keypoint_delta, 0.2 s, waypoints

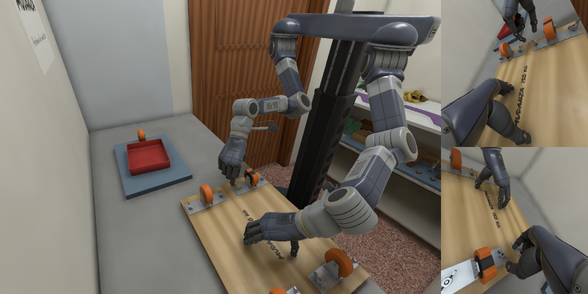R 62 467 539, -1 100 0, -36 0 -93, 17, tips 15 24 124, 15 70 125, 6 44 74, -10 40 66, -21 39 60. L 148 507 330, -3 100 0, 90 3 -44, 96, tips 16 11 122, 21 -106 124, 4 -106 125, -13 -107 122, -28 -104 102. Base. Camera 539, 1 54 84, 100 -3 0

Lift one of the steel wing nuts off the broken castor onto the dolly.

R506515496499500495502500504t501504500i500497500m500500500r500500500l501500500 L497515501509496502508503499t503496501m496498501
